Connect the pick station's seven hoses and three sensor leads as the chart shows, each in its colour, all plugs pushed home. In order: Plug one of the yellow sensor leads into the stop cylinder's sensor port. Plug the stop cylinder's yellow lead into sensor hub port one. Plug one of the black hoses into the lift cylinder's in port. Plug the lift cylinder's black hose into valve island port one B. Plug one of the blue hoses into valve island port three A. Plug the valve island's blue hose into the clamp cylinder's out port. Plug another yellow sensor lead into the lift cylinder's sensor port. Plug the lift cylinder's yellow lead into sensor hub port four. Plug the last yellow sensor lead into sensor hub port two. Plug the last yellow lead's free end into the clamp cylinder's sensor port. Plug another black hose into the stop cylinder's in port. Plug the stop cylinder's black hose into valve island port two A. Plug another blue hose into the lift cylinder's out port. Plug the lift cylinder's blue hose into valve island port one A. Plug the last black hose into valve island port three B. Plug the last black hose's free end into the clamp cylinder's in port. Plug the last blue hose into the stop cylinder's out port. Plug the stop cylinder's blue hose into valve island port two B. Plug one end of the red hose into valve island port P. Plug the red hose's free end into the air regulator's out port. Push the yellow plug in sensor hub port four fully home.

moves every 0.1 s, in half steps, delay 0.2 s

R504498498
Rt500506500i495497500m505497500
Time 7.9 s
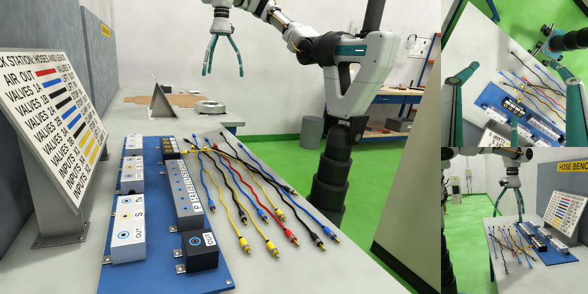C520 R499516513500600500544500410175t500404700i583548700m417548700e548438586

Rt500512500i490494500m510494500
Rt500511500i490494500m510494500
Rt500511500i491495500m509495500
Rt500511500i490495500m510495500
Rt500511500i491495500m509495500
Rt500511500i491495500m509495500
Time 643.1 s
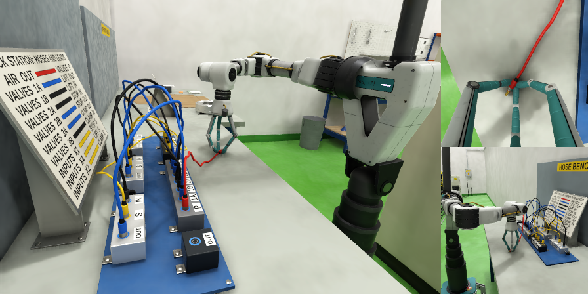C520 R504587471500600500408500539008t500486698i505507697m495507696e546507549

R497498486549500483500
R497498486549500483500
R499498486549500481500i495486496m504488497
R499500486549500481500
R499500486549500481500e424490380
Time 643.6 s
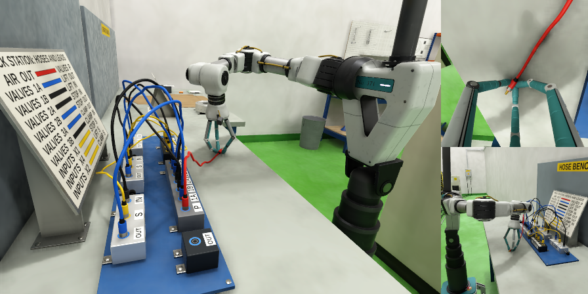C520 R504587471511596525408500538007t500484699i505506697m495505697e529501533

R499502486549500481500t500518494i497486496m504488496e433482376
R499500488547500482500
R499492490535500488500i498486497m503488497
R500482494518500495500
R504464500496500502500i499485497m502488497
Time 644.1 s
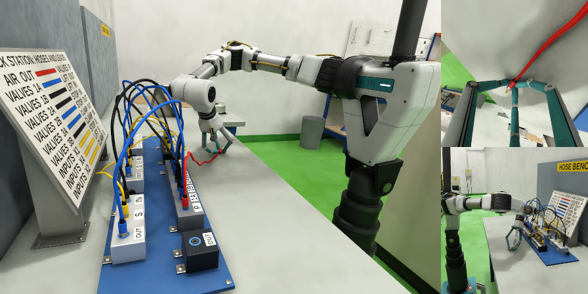C520 R504586471524580555408501539007t500484699i505505696m494504697e513498510

R506448506481500509500
R506438508471500512500
R506438508469500514500i498487496m500488497
R504454504475500509500
hold
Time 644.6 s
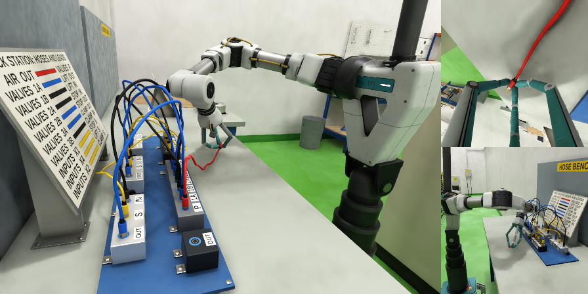C520 R504580471523580555408500539007t500483699i506504697m495504697e515495511

hold
R502496496500500500500
hold
hold
hold
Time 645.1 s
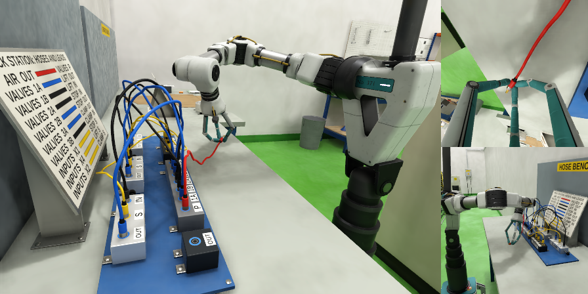C520 R504575471520587546408501538007t500483699i506504697m495504696e519493519

hold
R509480490488504507500
R515460481473508513500t500532486i489481492m509482493
R526434465455514522500t500535484i486479490m512480492
R537418450442520529500t500530487
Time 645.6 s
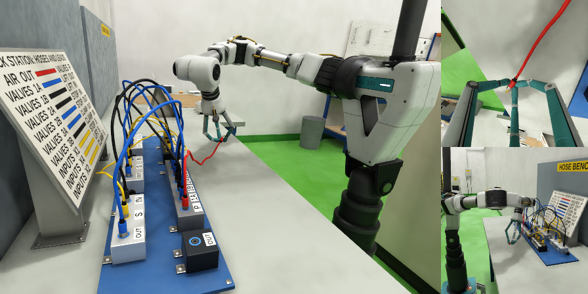C520 R504574470519588544408500539007t500484699i506504697m495504696e520493519

R544416424440526531500e568494580
R552422399446530531500i488478491m510479492e545486549
R555434375457532526500e512474505
R558442361465534522500e487466475
R558450355469534520500i490477491m509480493e473458450
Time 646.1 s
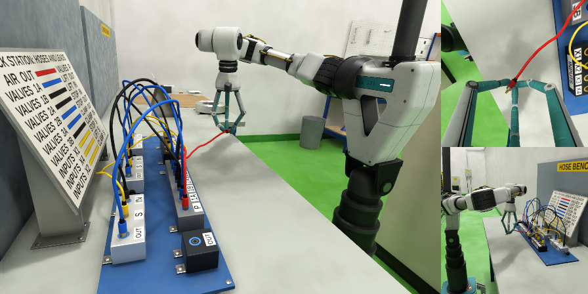C520 R509561457505599511414499551006t500484698i505504696m495504696e531491534

R560452355471534520500e467450434
R558454355473534523500e466436418
R558456353475534523500i491478491m508479493
R552464349479536521500
R548472344481538519500
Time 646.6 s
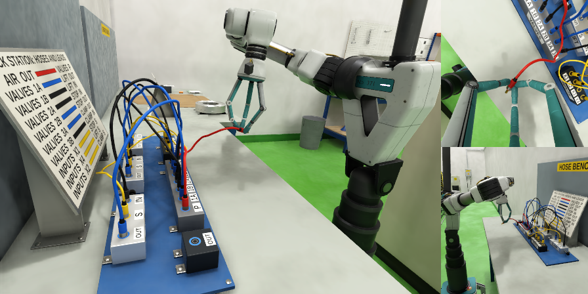C520 R520550424487598489430499572006t500484698i505504696m495503696e525481522

R539480340483538519500e475420328
R535486336485538519500e490420313
R531490335487540519500e507426302
R529494335489540519500e521440297
R523496335489538521500e537452298
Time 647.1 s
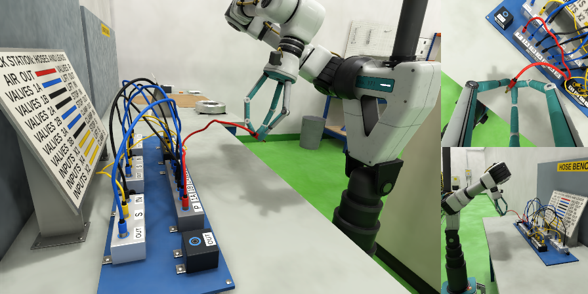C520 R526545393469594484451499587006t500483698i505504696m495503696e518463489

R515502337489536523500e551466302
R488514345488530533500
R462530356486524541500
R435544368485518549500t500531486i491478492
R418554379487514553500
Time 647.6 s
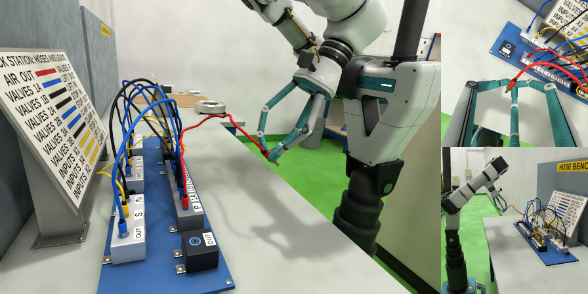C520 R527545363453588488474499596006t500483698i505504696m495503696e525453448

R403564399487510555500
R394570420489506555500e522574391
R397574448489502548500e486598427
R409572471492500538500e458612460
R431562486495498524500e451604483
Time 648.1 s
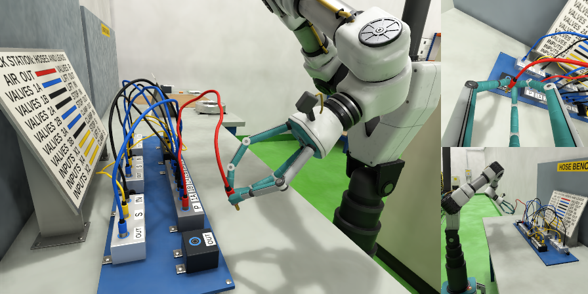C520 R506556339423563489485499599006t500483698i505504696m495503696e536459418

R452550495497498516500e452590499
R472530500
hold
hold
hold
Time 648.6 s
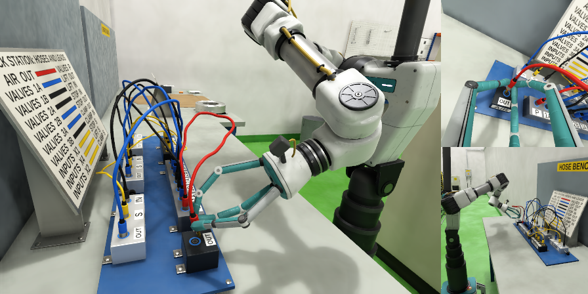C520 R494566336415551487485500599006t500483698i505504696m495503696e528478413

hold
hold
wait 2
R500502500502500498500
R500506500504500498500
R498508502506500498500
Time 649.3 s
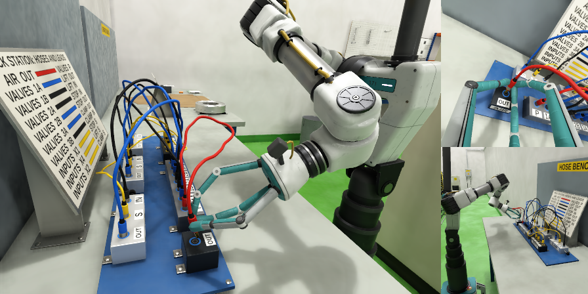C520 R493567336415550487485500599006t500483698i505504696m495503696e527479414

R498508502
hold
hold
hold
hold
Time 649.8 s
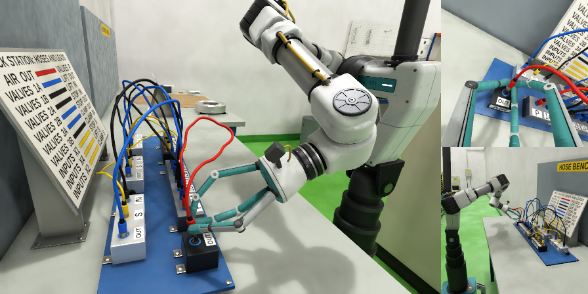C520 R493568336415551488485497599006t500483698i505504696m495503696e527480413

R502500500t500532486i492478492m507480493
hold
R500502502
R500502502
R498504502
hold
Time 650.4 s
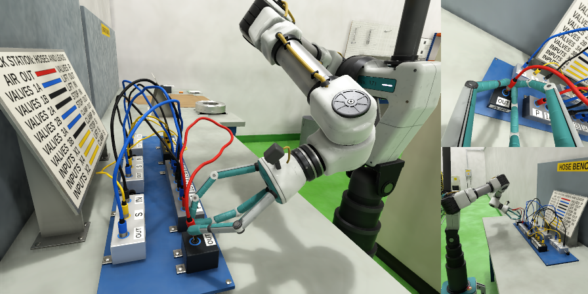C520 R493569337415551488485497599006t500483698i505504696m495503696e527480413

R502502500
R504502500
R506502500
R506502500
hold
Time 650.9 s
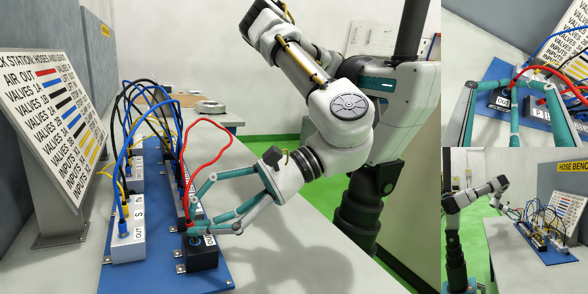C520 R492570337415551488485497599006t500483698i505504696m495503696e527481413

R504500500502502498500
hold
hold
R502500500500500500500
hold
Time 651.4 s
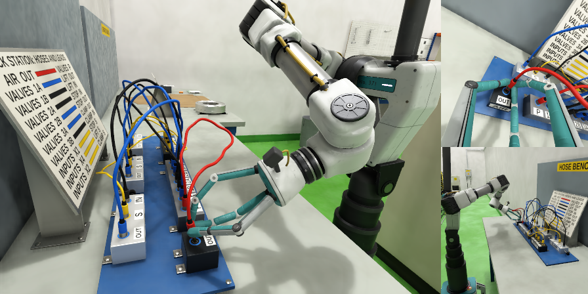C520 R493570337415552489485497599006t500483698i505504696m495503696e527481413

hold
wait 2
R506500500t500529488i494481494m506482494
R510500501t500527490i496482495m504484496
R512500501t500525491i497484496m503485496
R514500501t500524492i498484496m502486497
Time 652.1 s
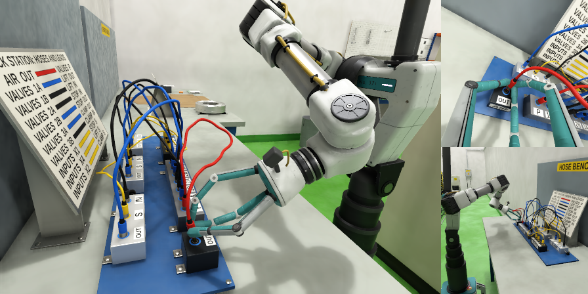C520 R493570337415552489485497599006t500483698i505504696m495503696e527481413

R510502501t500523492i498485496m502487496
Rt500522492i499486497m502487497
R506504498m501488497
Rt500522493
Rt500521493i499487497
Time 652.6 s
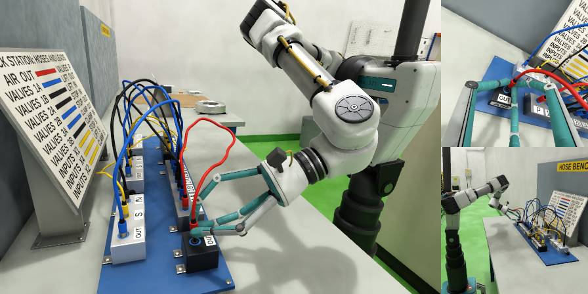C520 R494570337415551489485497599007t500483698i505504697m494503697e527481412

hold
hold
R506502500500500496500t500533486i490481492m510483492
R506504500502500492500t500536484i487479491m512481491
R506506500503500490500t500531487m512480490
R506508500503498488500t500530488i488478491
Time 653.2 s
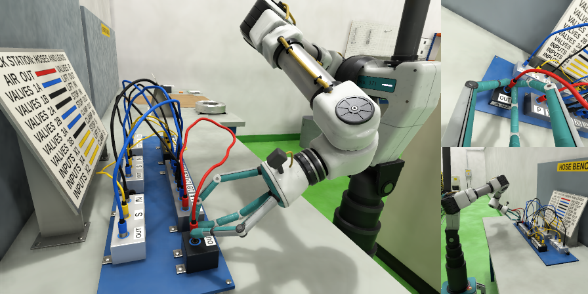C520 R494570337415551489486497599007t500483698i505504697m495504697e527482412

R508510498503500488500i489478491m511479491
R508510498503500488500
R508506498503500490500i490477491m510479491
Rt500528490i476485486m524485486
hold
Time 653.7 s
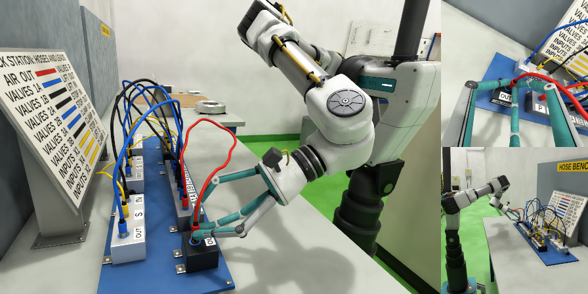C520 R494572337418557490486497599006t500484698i505504697m495504697e526482414

hold
hold
hold
R506502502t500524492i480484489m520485488
R506498500500500496500t500514496i492491495m508492495
R502486498503500482500t500502500i506500501m494500501
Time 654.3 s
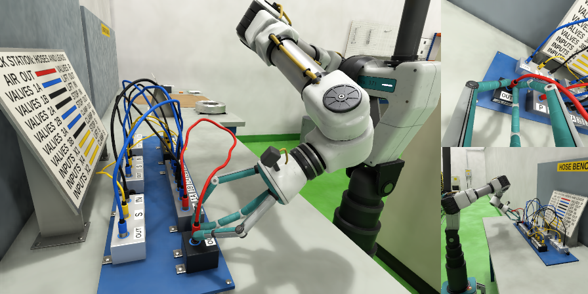C520 R495572337420559490485497599006t500485698i504506696m496505697e525482415

R498474494504500464500t500498502i511502503m489503503
R490460491507500442500t500498502i511502503
R485454489506500426500t500498501i510501503m494503502
R481462489509500414500t500499500i506501501m498501500
R478472491511500412500
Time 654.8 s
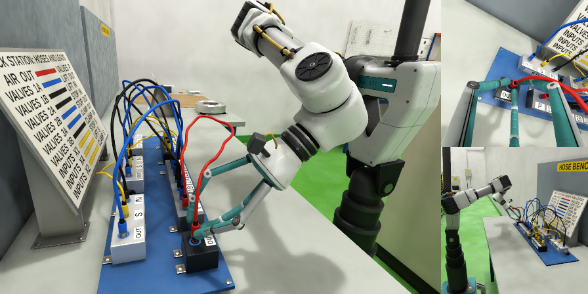C520 R495569336434574492485498599020t500483700i514508699m486508700e522482420

R478484493511500416500
R482490495510500426500i502501500
R486496497507500440500
R492498498504500454500i501500500
R496498498504500470500
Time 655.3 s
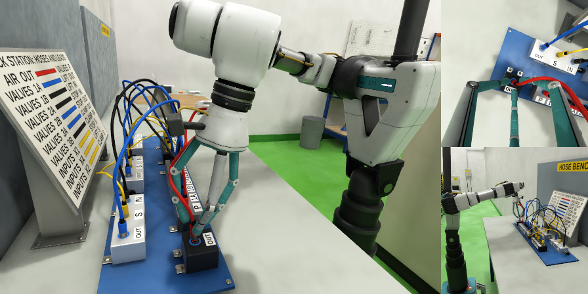C520 R494567335484599499486499599023t500482700i517509700m485509699e516492426

Ri500500501
Ri499500500
hold
hold
hold
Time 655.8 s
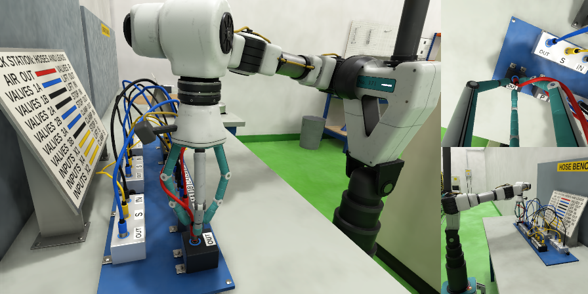C520 R494567335501600500485500599023t500482700i516509700m485509699e517498421

hold
R498500502500498502500
R496500504t500504500i497498500m502499500
R494500504t500506500i495497500m504498500
R498498502t500506500i495497500m504498500
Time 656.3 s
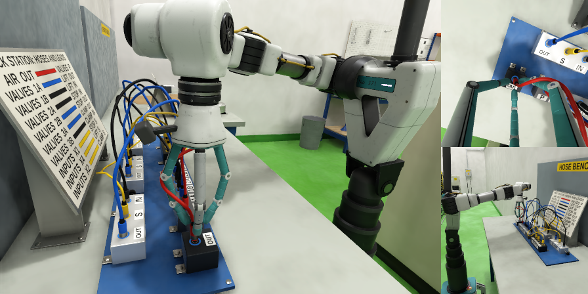C520 R494567335500600500485500599022t500482700i515509700m485509699e517498421

Rt500506500i495497500m504498500
Rt500501500i496497500m504498500
Ri500499499m504498500
Rm504498500
Rm504498500
